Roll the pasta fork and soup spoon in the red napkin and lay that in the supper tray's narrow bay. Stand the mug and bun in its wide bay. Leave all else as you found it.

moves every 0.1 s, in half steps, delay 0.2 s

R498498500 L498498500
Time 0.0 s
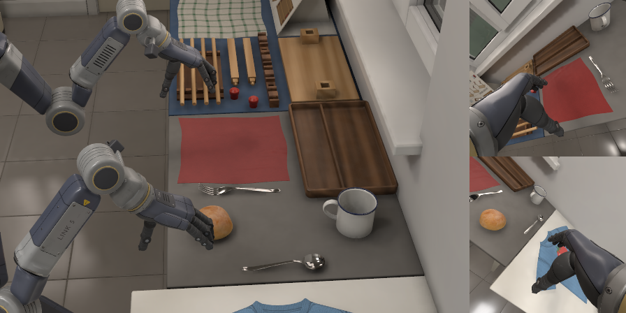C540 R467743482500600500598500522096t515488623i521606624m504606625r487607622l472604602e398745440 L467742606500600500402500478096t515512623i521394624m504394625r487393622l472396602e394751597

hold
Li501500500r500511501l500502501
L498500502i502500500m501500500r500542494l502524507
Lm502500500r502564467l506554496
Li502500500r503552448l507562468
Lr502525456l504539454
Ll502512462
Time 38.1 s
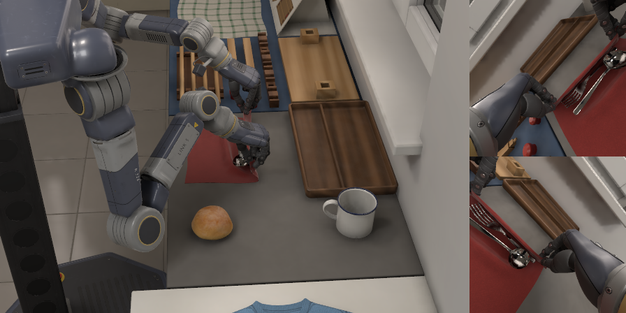C540 R505777582511599501595489530000t516541625i526550625m503547625r490543556l478542551e444763511 L502777637511599501403511522000t516463626i526453625m508452626r490457556l478458551e409742686

R466516494500500496500 L462514499500500496500
R477512493 L472510501
R485508494t502523490i494488495m502491494 L480506500502502498500t502473489i494509496
R490504497t501515493i496494497m503496496r500499502l500499501 Lt501481493i496504498m498505496r499501502l500501501
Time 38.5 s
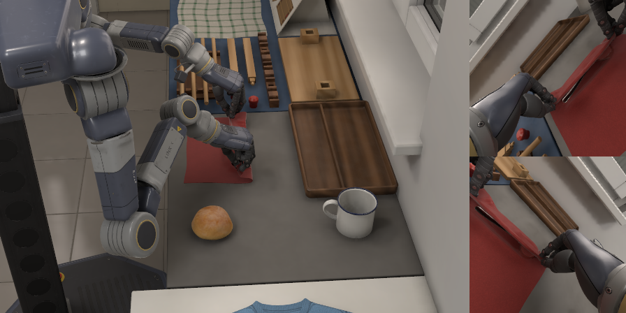C540 R498780582515599501594485530000t516542625i526550625m503547625r490543556l478542551e442760503 L493780636515599501403515522000t516463626i526453625m508452626r490457556l478458551e395747683

R496502498t500499498i498505500m502507499r500498507l501498505 L496500503500500500500t500496497i499492501m499494498r500503506l501502506
Rt498488499i499510500m499513499r500498506 L498500502t500507499i499489500m500487499r500503509l501502505
Rt497486500i498510499m500516500l501498507 Lt500509499i500488499m499484500l501501507
R498500498t498487501i499511499m500513501r500500502l500499504 Lt499511500i500485499
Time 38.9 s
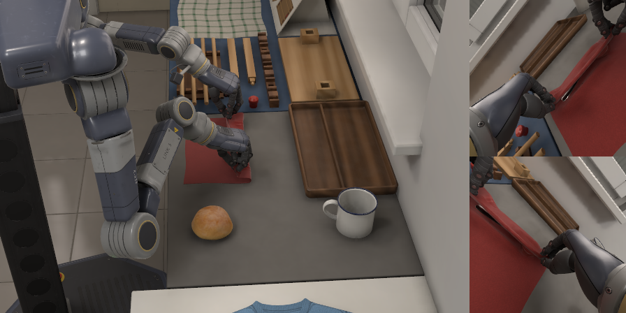C540 R496781582515599501594485530000t517540623i525555626m506554624r490541561l479540555e443759501 L491781637516599501404515522000t516462624i524448626m507446624r490459561l479460555e392747683

Rt499495501i499505500m500505501r500500502l500500503 Lt500505500i500490500m499495501r500500502l500500502
Ri500502500r500500502 Lt500501500i500495501l500500501
Rt500501500m500499500r500500502
Rr500500502 Li500501500
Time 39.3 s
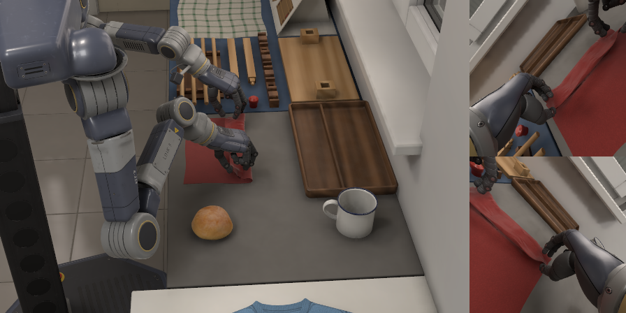C540 R496781581515599501594485530021t515529625i524564625m506565625r490541564l479539559e443759501 L491781637516599501404515522021t515471624i524435625m506435626r490460566l479461559e392747683

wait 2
R492492499t500496500i500504500m500504500 L492492499t500504500i500496500m500496500
R480484500t500491500i500509500m500509500 L480484500500500502500t500509500i500491500m500491500
R458482499499498506500t500491500i500509500 L458482497499498506500t500509500
R436484496499498510500 L438484497501496510500
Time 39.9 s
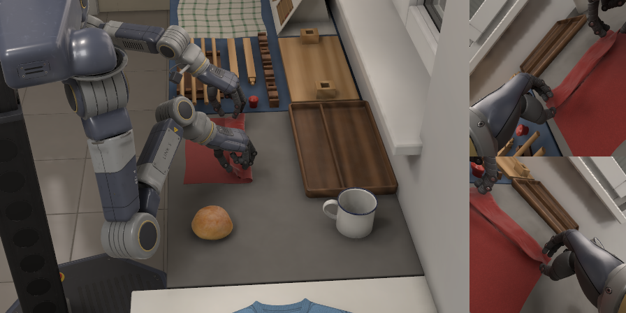C540 R495780581515599501594485530024t515527624i524566625m506567625r490541566l479539559e443759501 L490780636515599501404515522024t515472624i524434625m506433626r490460566l479461559e392747683

R418492496498496514500 L420492496500496514500
R412500496498496518500 L414500496498496518500
R428504495498496516500e521492494 L430504496498498516500
R452504496499498512500e521492494 L454504497501498512500
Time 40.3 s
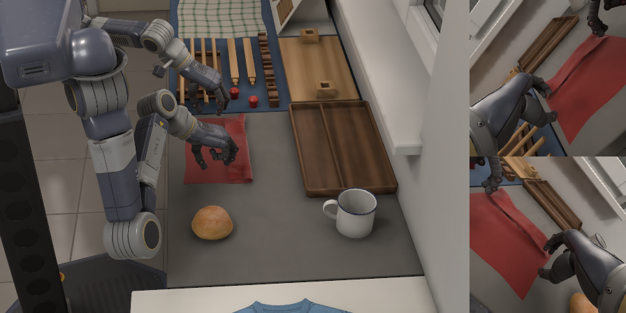C540 R478777581505600501594495532039t515520624i524574625m506574625r490541566l479539559e444758499 L473777636506600500402505519039t515480624i524427625m506426626r490460566l479461559e381745684

R476504497e508496499 L476504497
R492502499
hold
hold
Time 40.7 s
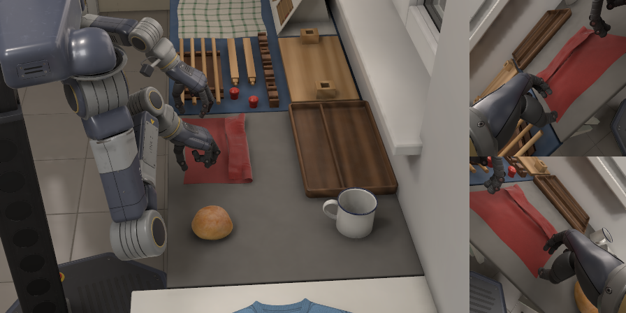C540 R471778581500600500594500533039t515520624i524574625m506574625r490541566l479539559e447757499 L467778635500600501402500518039t515480624i524427625m506426626r490460566l479461559e378743684

R498508500 L502506498
R500516502e515494496 L504516498500502500500
R500526502500502500500e525490493 L504526498500504500500
R500530504500504500500e519490494 L504530498500504500500
R500524502 L504524498
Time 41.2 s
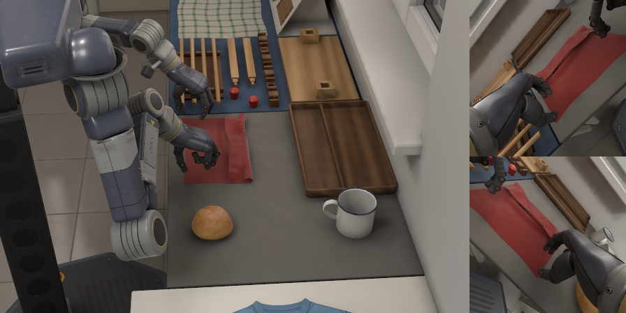C540 R471780581500600500594500533039t515520624i524574625m506574625r490541566l479539559e448756498 L467780635500600501402500519039t515480624i524427625m506426626r490460566l479461559e378744684

R498516502 L500516500
R498508500 L498508500
hold
hold
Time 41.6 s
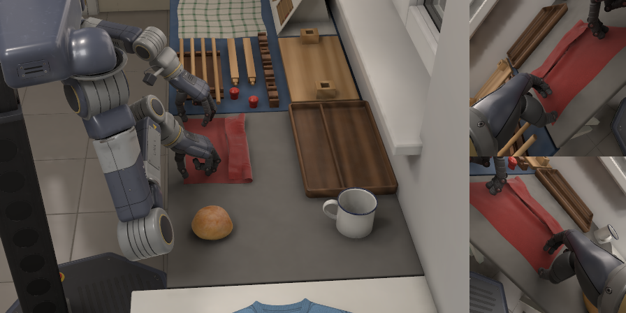C540 R471785582500600500595500531039t515520624i524574625m506574625r490541566l479539559e451755497 L468785635500600500402500521039t515480624i524427625m506426626r490460566l479461559e378744684

hold
R498500500 L498500498
R498504500 L498504498
R498506500 L498506500
R498506498 L498506500
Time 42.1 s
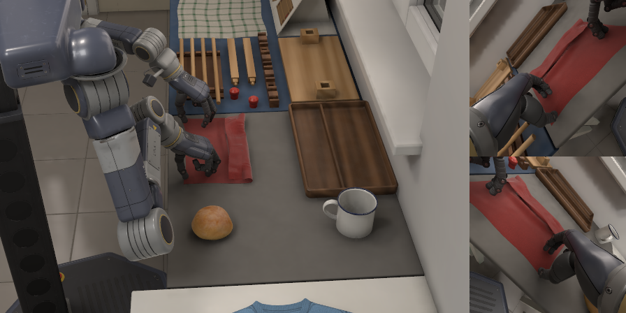C540 R471786582500600500595500531039t515520624i524574625m506573625r490541566l479539559e451754497 L468786635500600500402500521039t515480624i524427625m506427625r490460566l479461559e378744684

R498508498t500506500i500496500m500495500 L498508500t500495500i500505500m500505500
hold
Ri500496500 Lm500505500
R502506498t501506500i500496500m500495500 L500506502t500495500i500505500m500505500
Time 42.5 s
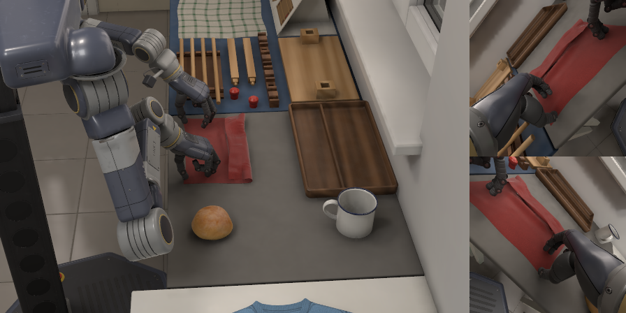C540 R471786582500600500595500532035t514521625i524571625m506570625r490541566l479539559e451754497 L468786635501600500402500520035t515480624i524430625m506430625r490460566l479461559e378744684

R502506498i500496500m500495500 Lt501495500i500505500m500505500
Rt501506500i500495500m500495500 Lt501495500i500505500m500505500
Rt500506500i500495500m500495500 Lt500494500i500505500m500505500
Rt500507499i500495500m500495500 Li500505500m500505500
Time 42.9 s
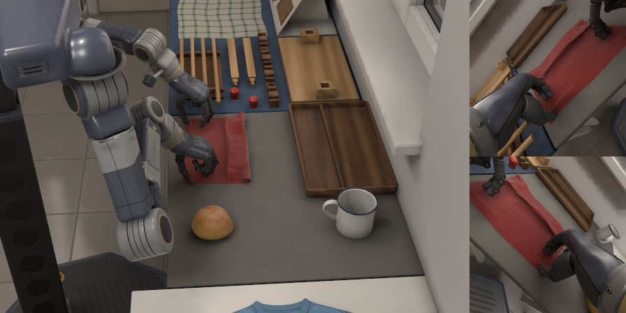C540 R471786582500600500595500532028t515524625i524568625m506565625r490541566l479539559e451754497 L468786635500600500402500521027t515477625i524434625m506436625r490460566l479461559e378744684

Rt500508499i500495500m500495500 Lt500494500i500506500m500505500
Ri500495500m500495500 L500506500t500493500i500506500m500505500
Rt500505500i499495500m500495500 Lt500492500i499506500m500505500
Rt500504500i499494500m500495500 Lt501492499i499507499m500505500
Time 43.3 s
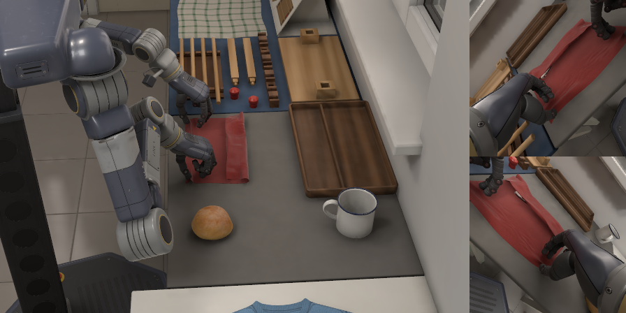C540 R471786582500600500595500531017t515529624i524563625m506560625r490541566l479539559e451754497 L468786635500600500402500521020t515474625i524439626m506441625r490460566l479461559e378744684

Rt500504500i499494500m500495500 L500506502500500500500t501491499i499507499m500505500
Rt500505500i500494500m500495500 Lt501491499i500507499m500505500
Rt500505500i500493500m500495500 Li500505500m500505500
Rt500505500i500493499m500495500 Lt500493500i500505500m500506500
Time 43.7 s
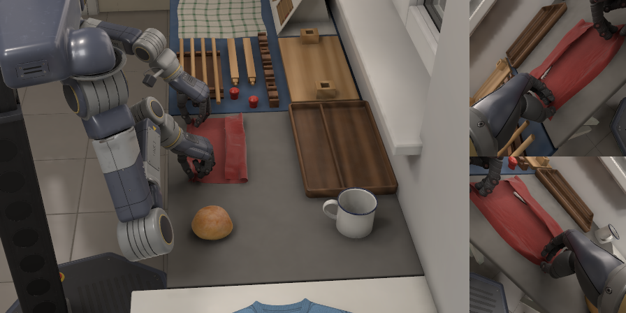C540 R472786582500600500595499531005t515535624i524557626m506553625r490541566l479539559e451754497 L468786635500600500402500521005t515468625i524447625m506448626r490460566l479461559e378744684

Rt500505500i500492499m500495500 Lt500493499i500505499
Rt500505500i500493498 Lt500492499
Rt500503499i499498499m500499499 Lt500491499
Rt501511496i498495498m499494497r500500499l500500499 Lt500492499
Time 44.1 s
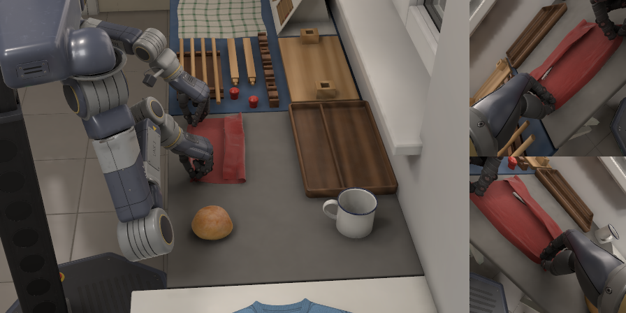C540 R472786582500600500595499531000t515538625i524550625m506549626r490541566l479539559e451754497 L468786635500600500402500521000t515464625i524453625m507452626r490460566l479461559e378744684

Rt502519493i497492497m499490495r500500497l500500497 Lt501487496i499503499m499506497r500500499l500500499
R498506500t503524490i496489496m498487494l501500497 Lt502480492i497507497m499509495r500500497l500500497
Rr500500497 Lt503474489i496509496m498512493l501500497
Rr500500497l501501498 Lr500500497
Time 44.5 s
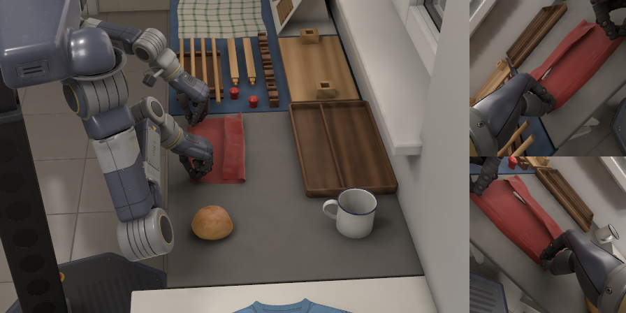C540 R472786581500600500595500531000t516538625i524549625m508549626r490540563l479539557e451754497 L468786635500600500402500521000t515460625i523455624m507452626r490460565l478461558e378744684

Rl500500498 L498504500t502476490r500500497l501499498
Rt502525490r500500497l500500498 Ll501499498
Rr500500497l500500498 Lr500500497l500500498
Rl500501498 Lr500500497l500500498
Rr500501498l500501498 Ll500500498
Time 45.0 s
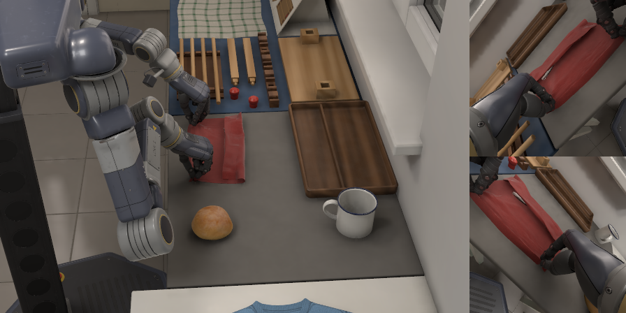C540 R472786582500600500595500531000t515538625i522548625m508548626r490540559l479540554e451754497 L468786635500600500402500521000t515461625i522454624m508452626r490460560l479460555e378744684

R498504498l500501498 L498502500r500499498l500499498
R500498498r499501498 L500496500l500499498
R504490498r499501499l500501499 L504488500r500499498
R508478499 L508476501r499499499l500499499
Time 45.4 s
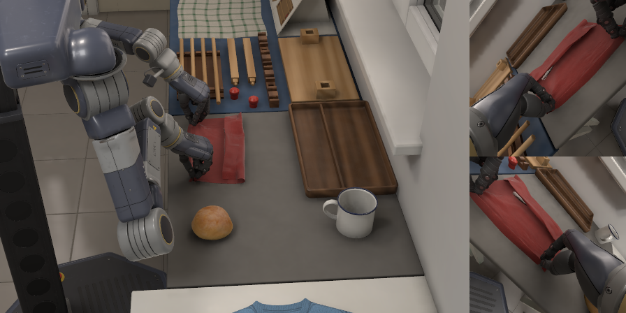C540 R472786581500600500595500531000t516538625i522548625m508548626r490541557l479541552e451754497 L468786635500600500402500521000t515460625i522454624m508452626r490460558l479460552e378744684

R508472499r500502499 L510472499r499499499
R508476499 L508476499r499498499
R506486499 L504484498
L502494500
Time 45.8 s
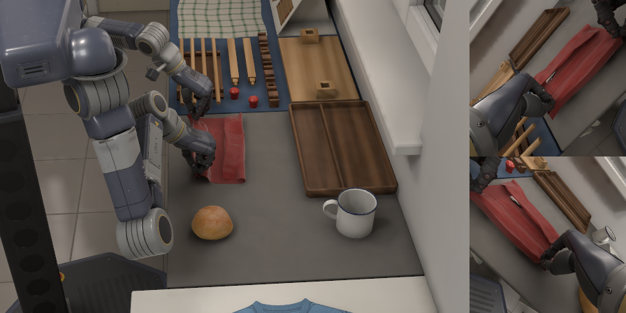C540 R474781581500600500595500531000t516538625i522548625m508548626r490543556l478542551e450756498 L471781635500600500402500521000t514460625i522454624m507454625r490458556l478458551e381744684

hold
hold
hold
hold
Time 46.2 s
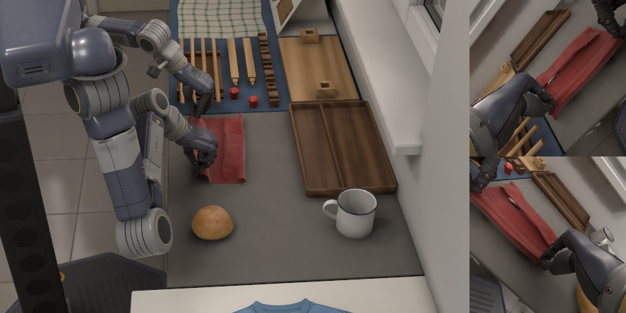C540 R474780582500600500595500531000t516538625i522548625m508548626r490543556l478542551e450756499 L471780635500600500402500521000t515460625i522454624m507454625r490457556l478458551e382744685

hold
R500500500
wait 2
R506492501500500504500 L506492501500500504500
R514484502501500510500 L516482502499500510500
R526476501500500516500 L530476504500500516500
R538472501500500520500e444544580 L540474503499500522500
R538478499500500520500e447542592 L542476501500500520500
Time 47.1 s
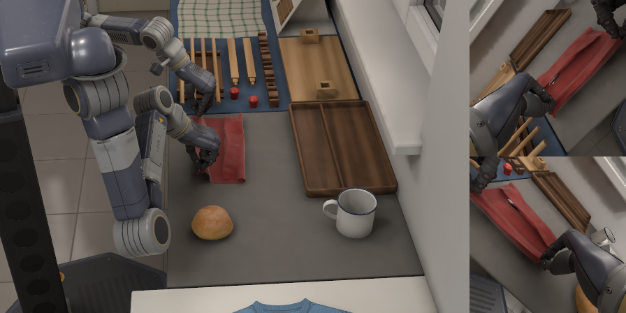C540 R476779582496600500595504531000t516538625i522548625m508548626r490543556l478542551e448758501 L473778636497600500402497521000t515460625i522454624m507454625r490457556l478458551e387744685

R530490498498500518500e486520565 L536484502498500516500
R529496497498500516500e533498526 L532490502498500514500
R531494498498500514500e561486499 L532492500500500514500
R542498499500502514500e576478489 L542500501500500516500
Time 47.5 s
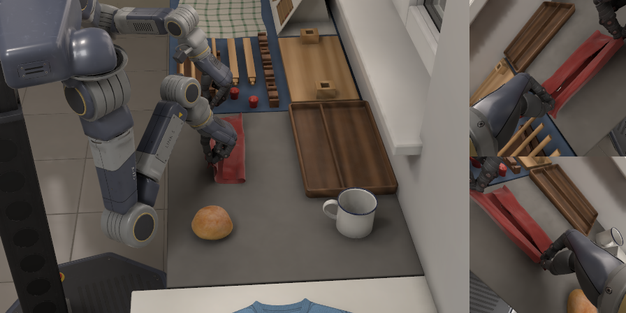C540 R483774582481598499593518532000t515538625i522548625m508548626r490543556l478542551e440765517 L481774636482598499404482521000t515460625i522454624m507454625r490457556l478458551e405741688

R556506501500502520500 L558508503499498522500
R560514501499500522500 L564516504499500524500
R556520503500500520500 L560522501498500520500
R546524501500500518500 L548528502498500516500
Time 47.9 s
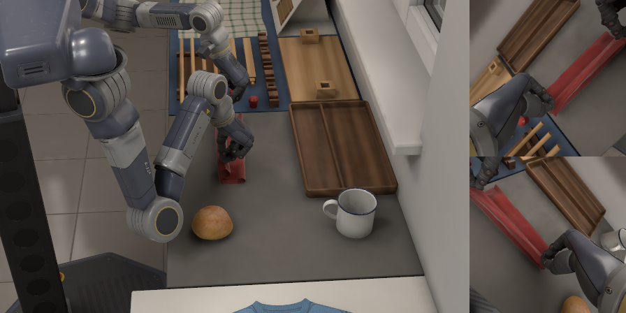C540 R493775582466594498589533531000t516542624i522547625m507546625r490543556l478542551e459759516 L492774637466594498408467521000t515460625i522454624m507455625r490457556l478458551e425734686

R536526502500500514500i498490496 L538530503500500514500
R528524501501500510500t500508497i501498499m499501498r500500501 L528528501501500510500t500498499i502497501m499496500r500501502l501501502
R518518500499500506500r500499502l501499502 L518520500499500506500r500502505l501502504
R510510499500502502500t500506498i500499499m499502499r500498502 L508510501t500498499i502495501m499495500
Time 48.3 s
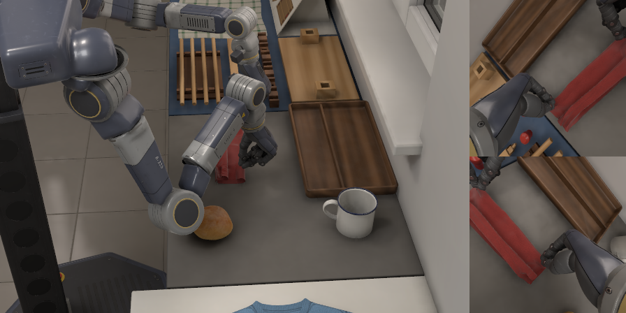C540 R502780583455589497584544531000t516541624i522548625m507546625r490543556l478542551e465757517 L501779637455589497413456521000t515460625i522454624m507455625r490457556l478458551e434731682

Rt500499499i501507501m500506500r500498504 L502504502500498500500t500503500i501494501m500492501r500501504l501501504
R496500500500500500500t499491500i500506499m500511500r500499504l501499505 Lt500508500i502488501m500489501r500501504l500501504
Rt499488501i501511501m500511501l500499504 Lt501509500i502487501m500488500r500500505l500501504
Ri500509500m500510501r500500502 Li500488500m500492500r500500504l500500502
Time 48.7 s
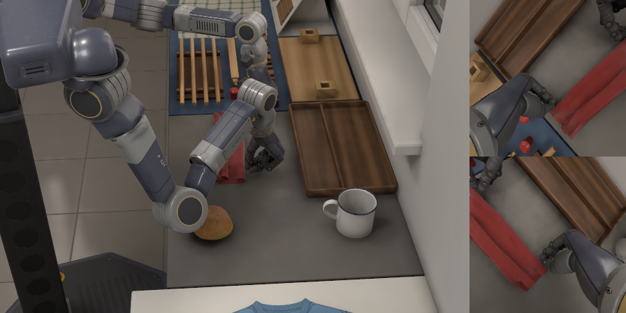C540 R505782583452588498583546531000t516542623i524553626m507551624r490541559l479541553e466756517 L504782638452587497414453521000t514462625i523451625m506447625r490459562l479460556e437731680

Rr500500502l500500502 Li499493499l500500502
Rr500500502
Rr500500502l500500502
Rr500500502
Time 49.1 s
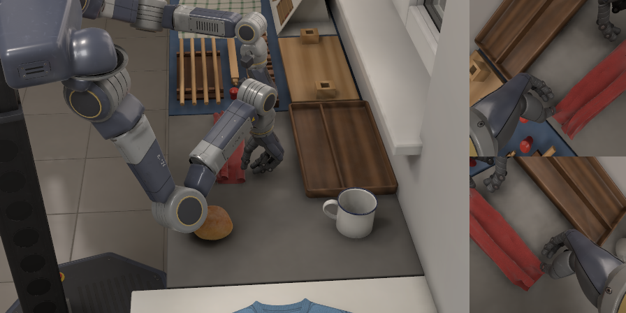C540 R505782583452588497583547531016t515531625i524562626m507562625r490541562l478540557e466756517 L504782638452588497414453521017t515469625i524438626m506437625r490460566l478461559e437731680

hold
hold
Rr500499501l501499501
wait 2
R498490500 L498488500
R498480500500500498500t500497500i500504500m500503500 L496478500500500498500t500504500i500496500m500496500
R492472499501500490500t500488500i500512500m500512500 L490472499501502490500t500512500i500488500m500488500
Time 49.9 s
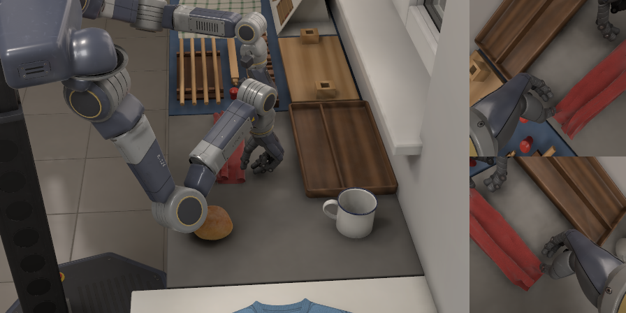C540 R505782583452588497583547531018t515530625i524563626m507563625r490540566l479539560e466756517 L504782638452588497414453521018t515470625i523437625m506437625r490460566l478461560e436731680

R484470496500500480500t500480500i500518500m500518500 L482472500502502480500t500520500i500480500m500482500e469502524
R474480495500502468500t500475500i500523500m500523500 L472480501502502468500t500524499i500476500m500480500
R468490494501502458500i500518500m500518500e431528488 L464490502501500458500t500518500m500482500
R464496494503502454500e404534493 L460496499501502456500
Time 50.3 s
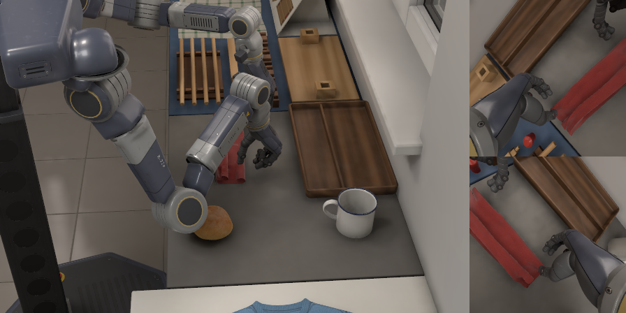C540 R504777583459591498586540531039t515520625i524574626m507574625r490540566l479539560e465756517 L503777637459591498411460521039t515480625i523425625m506426625r490460566l478461560e433731683

R466500494503502458500e383536504 L462498497503502458500
R474502495502500468500e394526511 L472498497502502466500
R484498498501500478500e426514509 L482498498501502478500
R494498499499500488500e465506506 L492500499499500490500
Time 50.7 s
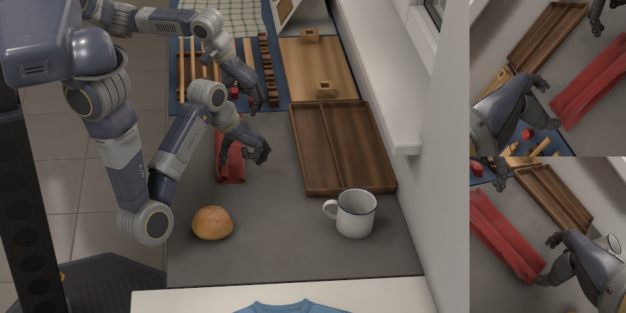C540 R498777582489599500595510530074t515502625i524591626m507591625r490540566l479539560e445764516 L496776638489599500403490522074t515498625i523409625m506409625r490460566l478461560e412740686

hold
R498500500500500500500
R498500500
hold
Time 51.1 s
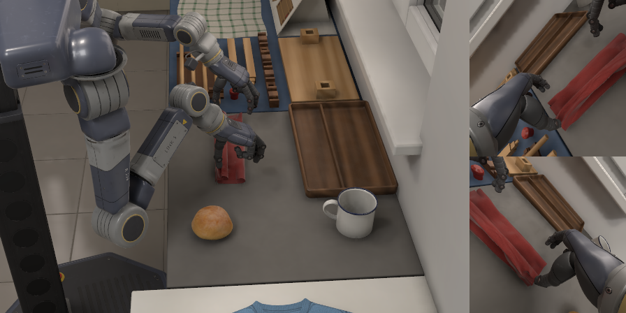C540 R497776582500600500595500530075t515502625i524592626m507592625r490540566l479539560e435766517 L494776638500600500402500522075t515498625i523409625m506408625r490460566l478461560e405744685

hold
R496498498503500494500t500503500i500498500m500496500 L496500500501500494500t500498500i500505500m500504500
R492498499503500488500t500510500i500490500m500488500 L492498499499500488500t500490500i500513500m500512500
R486498496506500483500t500510500i500490500 L488498497496498481500m500512500
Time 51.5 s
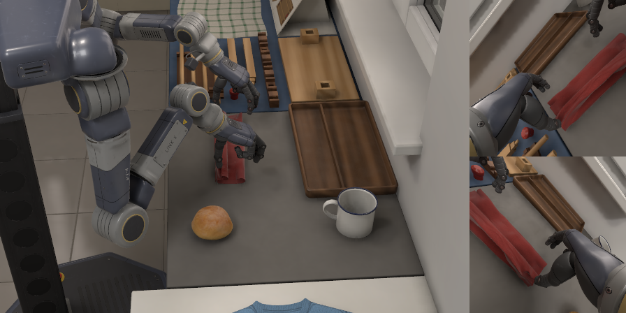C540 R497776582500600500596500530075t515502625i524592626m507592625r490540566l479539560e435766518 L494776638500600500402500522075t515498625i523409625m506408625r490460566l478461560e405744685

R482498498507498477500t500510500i500490500m500488500 L486498496495498477500t500490500i500512500m500512500
R480500500507498475500t500509500i500490500m500495500 L484496498495498475500t500491500i500505500m500505500
R480500502509498475500t500508500i500495500m500495500 L484496498493498473500t500492500i500505500m500505500
R480500500509498477500t500502500i500495500m500497500e534462448 L486498496493500473500t500497499m500503499r500500499l501500499
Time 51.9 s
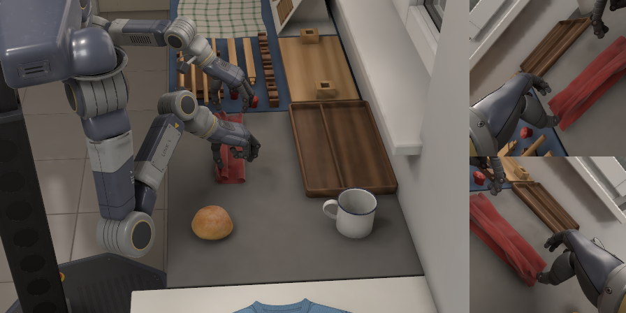C540 R495776582513599504594486530054t515512625i524581626m507579625r490540566l479539560e440760503 L493776637513599497403513521052t515489625i523422625m506421626r490460566l478461560e395748682

R482498500509498477500t500503500e545462457 L486498496495500475500t500499500m500502500r500501500l501500500
R484500500509498477500t500503499i499496499m500497499l500500499e546464471 L486500498495498477500t500496499i500502500m500502499r500500499
R486504500507500479500t500502500i500499500m500499500e544472483 L488504499494498479500t500489498i500505499m500505499r500500498l500499498
R488512501506500487500e533480494 L492512499498500486500t500497500i500501500m500501500r500499500l500499500
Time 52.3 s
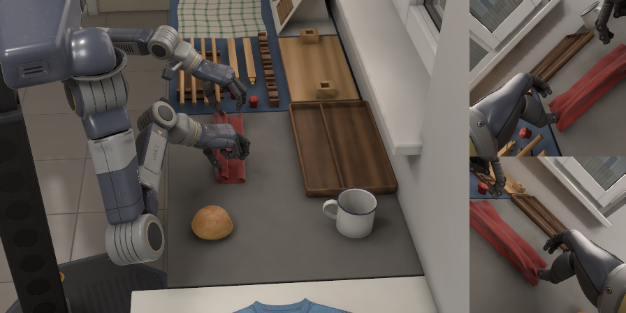C540 R491776582531594511590467530042t515518625i524574626m507574625r490540566l479539560e448752491 L491776637532594493408533519041t515482624i523426625m506426625r490460566l479461559e380752676

R492520501503500494500i500501500e523488497 L494522499499500494500t500502501i500498501m500499501r500500501
R496526500500500498500e526490501 L494526499i500497501l500500501
R494526499e536488506 L494524497t500503500
R490518499e547484512 L490518499
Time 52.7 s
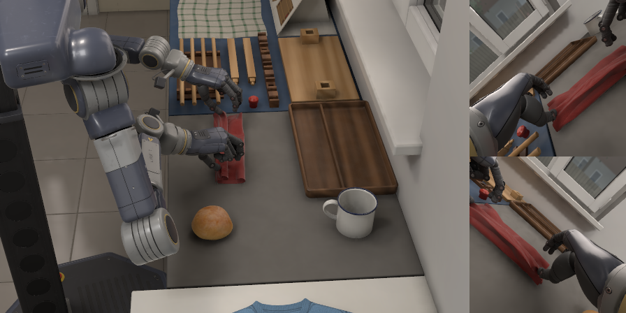C540 R489779583541590515585456529039t515520625i524573626m507573625r490540566l479539559e457747489 L489779637543590491412544518036t515479624i523427626m506427625r490460566l479460559e371751672

R484510498e556478519 L484510498e485490506
R478506497e567474528 L480506500e483486510
R478504497e570472539 L478504497e483486510
R482502498e562476540 L480504498e487488509
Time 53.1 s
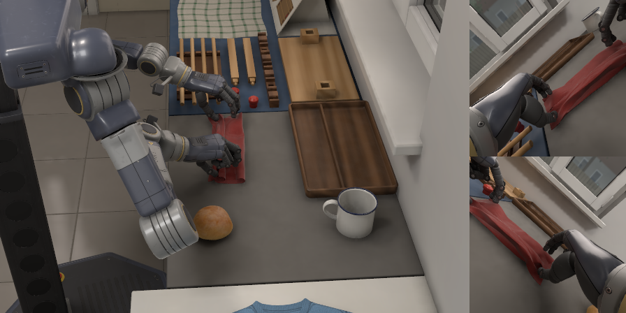C540 R487782582541590515585456529039t515520625i524574625m507573625r490540566l479539559e469742493 L487782636543590491412544518039t515480624i523427626m506427625r490460566l478460559e368750673

R488502499e546482536 L486502498e491490509
R492502499e526490521 L492500501e495494505
R496500500t500499500 Le500498502
hold
